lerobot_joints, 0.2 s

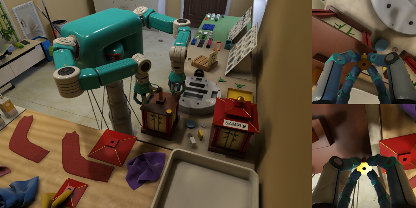R joints 84 50 -73 107 93 -88 -158, 430 -156 214, 0 0 -100, -61 -79 0, 18, tips 0 -16 122, 16 0 122, 0 16 122, -15 0 123. L joints 91 19 -72 66 -91 90 159, 510 7 214, 1 0 -100, -7 100 0, 19, tips 0 16 123, 16 0 122, 0 -16 122, -16 0 122. Torso joints 448. Base. Camera 967 -697 872, -49 57 -66, 78 63 -2
{"right_j1.pos": 84.0, "right_j2.pos": 50.3, "right_j3.pos": -73.3, "right_j4.pos": 107.4, "right_j5.pos": 92.6, "right_j6.pos": -87.5, "right_j7.pos": -158.4, "right_grip.pos": 14, "right_thumb_x.pos": 0.0, "right_thumb_y.pos": -15.6, "right_thumb_z.pos": 122.2, "right_index_x.pos": 16.1, "right_index_y.pos": 0.0, "right_index_z.pos": 121.9, "right_middle_x.pos": 0.0, "right_middle_y.pos": 16.0, "right_middle_z.pos": 122.4, "right_ring_x.pos": -15.4, "right_ring_y.pos": 0.0, "right_ring_z.pos": 122.5, "left_j1.pos": 90.8, "left_j2.pos": 18.9, "left_j3.pos": -72.0, "left_j4.pos": 66.1, "left_j5.pos": -90.8, "left_j6.pos": 90.5, "left_j7.pos": 159.0, "left_grip.pos": 15, "left_thumb_x.pos": 0.0, "left_thumb_y.pos": 16.1, "left_thumb_z.pos": 122.5, "left_index_x.pos": 15.7, "left_index_y.pos": 0.0, "left_index_z.pos": 122.5, "left_middle_x.pos": 0.0, "left_middle_y.pos": -16.1, "left_middle_z.pos": 122.2, "left_ring_x.pos": -16.1, "left_ring_y.pos": 0.0, "left_ring_z.pos": 122.5, "t1.pos": 447.8, "forward.pos": 0.0, "left.pos": 0.0, "turn_left.pos": 0.0}

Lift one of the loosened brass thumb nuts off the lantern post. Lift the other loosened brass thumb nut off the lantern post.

{"right_j1.pos": 85.0, "right_j2.pos": 48.8, "right_j3.pos": -73.3, "right_j4.pos": 104.1, "right_j5.pos": 92.7, "right_j6.pos": -87.8, "right_j7.pos": -135.0, "right_grip.pos": 3, "right_thumb_x.pos": 0.0, "right_thumb_y.pos": -2.6, "right_thumb_z.pos": 115.2, "right_index_x.pos": -1.4, "right_index_y.pos": 0.0, "right_index_z.pos": 112.0, "right_middle_x.pos": -1.0, "right_middle_y.pos": -5.0, "right_middle_z.pos": 110.3, "right_ring_x.pos": 5.7, "right_ring_y.pos": 0.0, "right_ring_z.pos": 109.8, "left_j1.pos": 91.2, "left_j2.pos": 19.4, "left_j3.pos": -71.8, "left_j4.pos": 69.2, "left_j5.pos": -90.1, "left_j6.pos": 91.1, "left_j7.pos": 138.8, "left_grip.pos": 3, "left_thumb_x.pos": 0.0, "left_thumb_y.pos": 6.8, "left_thumb_z.pos": 118.2, "left_index_x.pos": -0.5, "left_index_y.pos": 0.0, "left_index_z.pos": 113.4, "left_middle_x.pos": 1.5, "left_middle_y.pos": -4.0, "left_middle_z.pos": 116.8, "left_ring_x.pos": -1.8, "left_ring_y.pos": 0.0, "left_ring_z.pos": 115.3, "t1.pos": 448.5, "forward.pos": 0.0, "left.pos": 0.0, "turn_left.pos": 0.0}
